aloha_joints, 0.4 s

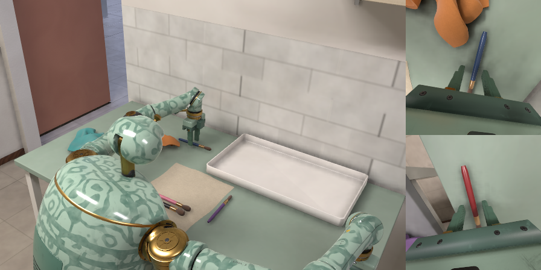R joints 125 71 -99 78 -125 116 -46, 568 -523 23, -1 0 -100, -23 97 1, 39. L joints 114 32 -80 43 -139 122 76, 717 358 27, -1 1 -100, 95 30 -1, 40. Torso joints 110. Base. Camera -290 -861 972, 57 65 -50, 76 -64 2
[1.982, 0.561, -1.404, 0.758, -2.429, 2.137, 1.324, 0.36, 2.174, 1.238, -1.721, 1.354, -2.184, 2.024, -0.795, 0.36, 0.110, 0.000, 0.000, 0.000]

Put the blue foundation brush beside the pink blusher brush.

[1.982, 0.561, -1.404, 0.758, -2.429, 2.137, 1.324, 0.36, 2.154, 1.240, -1.716, 1.357, -2.176, 2.003, -0.775, 0.36, 0.110, 0.000, 0.000, 0.000]
